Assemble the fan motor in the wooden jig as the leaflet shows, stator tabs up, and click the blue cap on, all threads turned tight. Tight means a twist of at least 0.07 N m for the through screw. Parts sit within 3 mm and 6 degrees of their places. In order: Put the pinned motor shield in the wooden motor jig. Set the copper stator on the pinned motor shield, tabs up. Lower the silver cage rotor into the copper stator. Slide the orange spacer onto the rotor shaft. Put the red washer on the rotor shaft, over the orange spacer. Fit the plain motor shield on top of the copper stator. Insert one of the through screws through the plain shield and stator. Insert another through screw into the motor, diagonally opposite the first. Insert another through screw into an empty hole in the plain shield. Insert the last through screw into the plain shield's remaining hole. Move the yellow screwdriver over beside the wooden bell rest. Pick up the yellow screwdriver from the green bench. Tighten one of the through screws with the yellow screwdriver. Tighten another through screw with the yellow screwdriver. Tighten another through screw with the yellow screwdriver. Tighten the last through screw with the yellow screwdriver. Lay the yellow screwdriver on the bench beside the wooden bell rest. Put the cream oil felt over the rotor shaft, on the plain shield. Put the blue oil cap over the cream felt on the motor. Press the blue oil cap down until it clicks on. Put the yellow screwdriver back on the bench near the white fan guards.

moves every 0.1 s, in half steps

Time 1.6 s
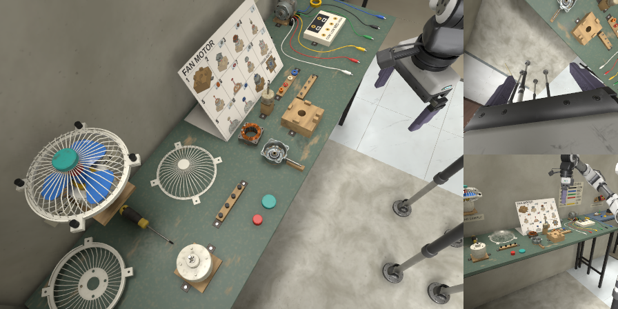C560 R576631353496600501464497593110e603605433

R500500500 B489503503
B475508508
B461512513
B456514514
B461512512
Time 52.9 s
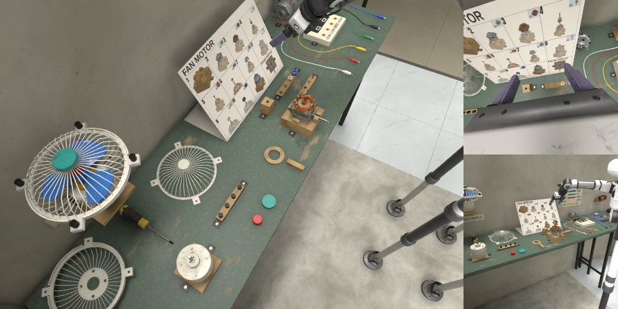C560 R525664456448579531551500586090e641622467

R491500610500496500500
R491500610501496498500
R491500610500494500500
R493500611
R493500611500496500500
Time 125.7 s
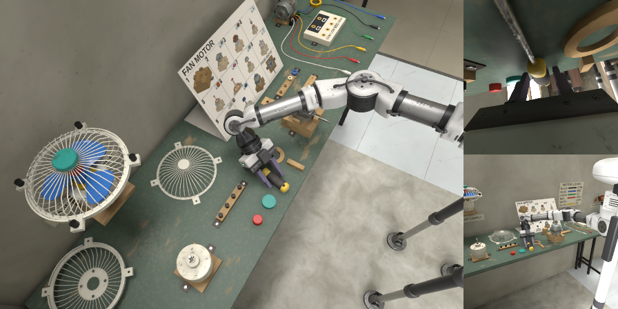C560 R519724355549572451570500571047e577663391

R504480498537500540500
R505480496545500546500
R505478496548500553500
R506480494550500554500
R506482494550500554500
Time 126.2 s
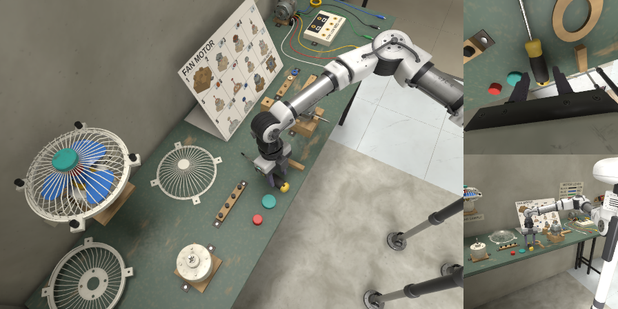C560 R520719355513598487571500571047e589643404

R506484494551500552500
R505486496551500552500
R505488496551500552500e494430474
R505490496551500552500e483466474
R505490496553500553500e467496470
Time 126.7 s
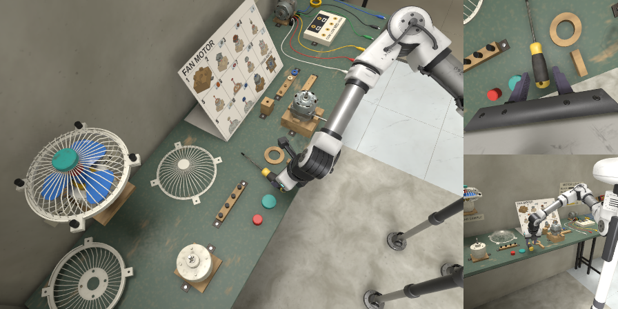C560 R522716354469590531570500571047e591624401

R503490495553500553500e450508458
R501490494551500552500e440512448
R501492494542500544500e442514444
R503494495531500534500
R501496498519500520500
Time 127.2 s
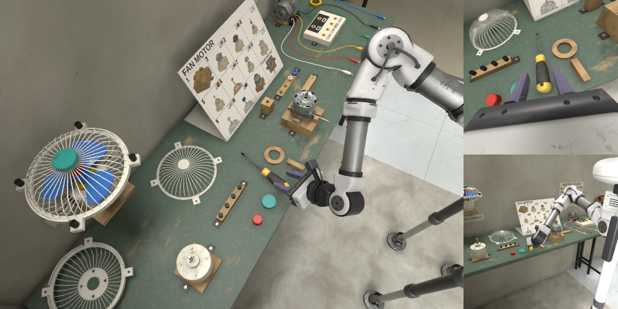C560 R523714352441556558570500571047e578627389

hold
hold
hold
R494512506
R489526512500502500500
R486536513
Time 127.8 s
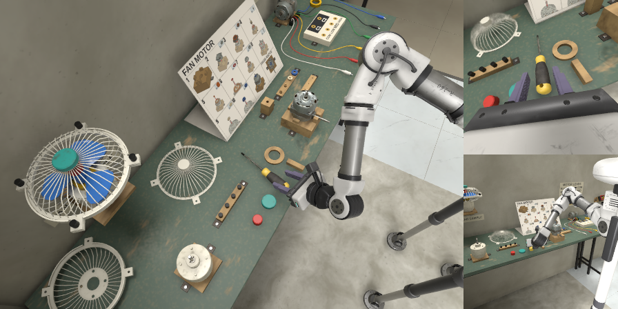C560 R522716354440554559570500571047e576630388

R490538510498502499500
R495536504
R499530502
R500520500
hold
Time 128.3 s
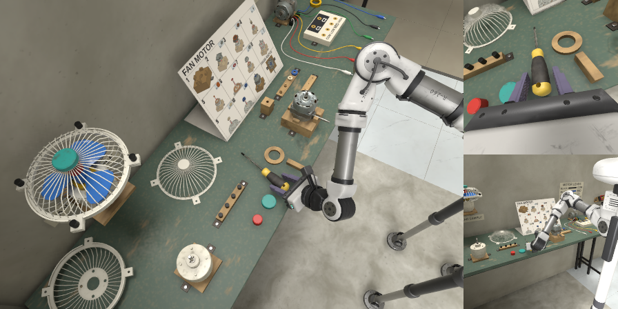C560 R520724355441555559571500570047e575636388

hold
R501498498500500500460
R500498500500500500460
R500500500500500500460
R500500500500500500463
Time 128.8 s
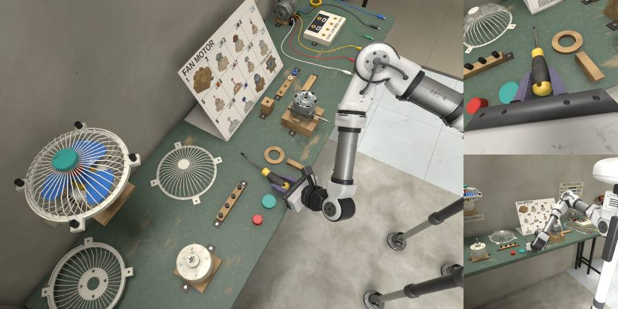C560 R520724355441555559571500570033e575636388

hold
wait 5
R500476500500500500506e504476498
R500448500
R499414502
R500398500
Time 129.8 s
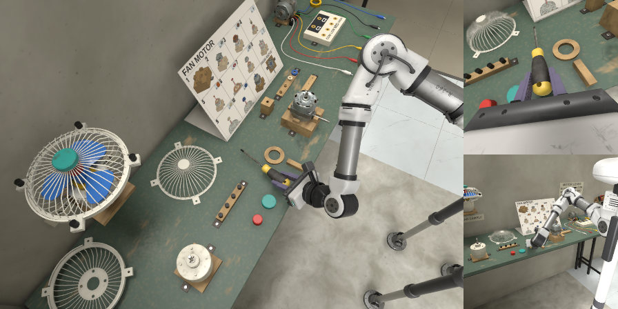C560 R520716355441555559571500570033e577629389

R497386501e540448523
R500386500e543460526
R499386502e545476535
R499386502502500501500e542468524
R501386503e541476525
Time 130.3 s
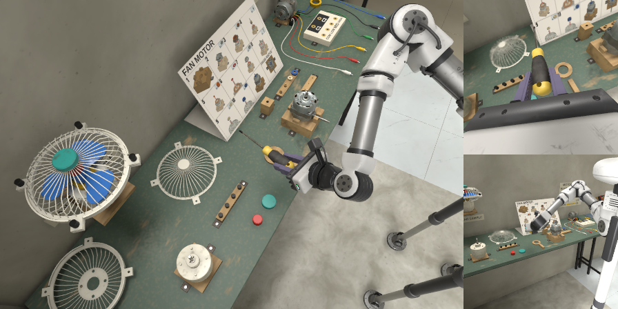C560 R520687355441556559571500570033e588618396

R508390507499500497500e544480527
R528404520493498489500e564480541
R547424531486496480500e584478550
R562454540482494476500
R570482542478492474500
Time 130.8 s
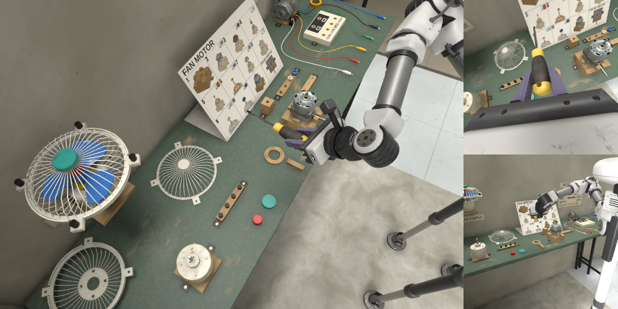C560 R529666360447567552569498572033e605613406

R572498543477492471500
R572504543476494470500
R570506542476494470500
R572508543476494470500
R572506543478492469500e585530528
